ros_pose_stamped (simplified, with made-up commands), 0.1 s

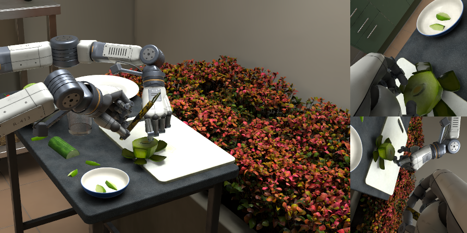R 576 -12 204, 69 25 -68, -34 94 0, 0, tips 18 35 106, 19 55 108, 7 45 62, -10 43 56, -22 42 51. L 557 239 66, 0 2 -100, -35 94 2, 16, tips 17 -25 106, 17 -69 107, 6 -44 74, -10 -40 66, -21 -39 59. Camera 863 -1000 722, -17 89 -42, 98 21 5
right_pose: {position: {x: 0.5762, y: -0.0120, z: 0.2042}, orientation: {x: -0.158, y: 0.904, z: 0.067, w: 0.391}}
right_gripper: {position: 0.0004}
right_thumb: {thumb_x: 0.0182, thumb_y: 0.0349, thumb_z: 0.1064}
right_index: {index_x: 0.0186, index_y: 0.0552, index_z: 0.1081}
right_middle: {middle_x: 0.0065, middle_y: 0.0453, middle_z: 0.0623}
right_ring: {ring_x: -0.0101, ring_y: 0.0434, ring_z: 0.0559}
right_little: {little_x: -0.0217, little_y: 0.0417, little_z: 0.0511}
left_pose: {position: {x: 0.5573, y: 0.2393, z: 0.0659}, orientation: {x: -0.179, y: 0.984, z: 0.009, w: 0.003}}
left_gripper: {position: 0.0156}
left_thumb: {thumb_x: 0.0169, thumb_y: -0.0254, thumb_z: 0.1063}
left_index: {index_x: 0.0174, index_y: -0.0685, index_z: 0.1075}
left_middle: {middle_x: 0.0063, middle_y: -0.0436, middle_z: 0.0743}
left_ring: {ring_x: -0.0098, ring_y: -0.0399, ring_z: 0.0660}
left_little: {little_x: -0.0213, little_y: -0.0392, little_z: 0.0593}

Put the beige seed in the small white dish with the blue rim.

right_pose: {position: {x: 0.5761, y: -0.0120, z: 0.2045}, orientation: {x: -0.158, y: 0.904, z: 0.067, w: 0.392}}
right_gripper: {position: 0.0000}
right_thumb: {thumb_x: 0.0201, thumb_y: 0.0507, thumb_z: 0.0985}
right_index: {index_x: 0.0221, index_y: 0.0399, index_z: 0.0968}
right_middle: {middle_x: 0.0065, middle_y: 0.0454, middle_z: 0.0622}
right_ring: {ring_x: -0.0102, ring_y: 0.0436, ring_z: 0.0556}
right_little: {little_x: -0.0219, little_y: 0.0416, little_z: 0.0514}
left_pose: {position: {x: 0.5551, y: 0.2357, z: 0.0589}, orientation: {x: -0.230, y: 0.973, z: 0.009, w: 0.002}}
left_gripper: {position: 0.0155}
left_thumb: {thumb_x: 0.0169, thumb_y: -0.0256, thumb_z: 0.1065}
left_index: {index_x: 0.0173, index_y: -0.0687, index_z: 0.1075}
left_middle: {middle_x: 0.0062, middle_y: -0.0436, middle_z: 0.0742}
left_ring: {ring_x: -0.0099, ring_y: -0.0400, ring_z: 0.0658}
left_little: {little_x: -0.0209, little_y: -0.0384, little_z: 0.0594}
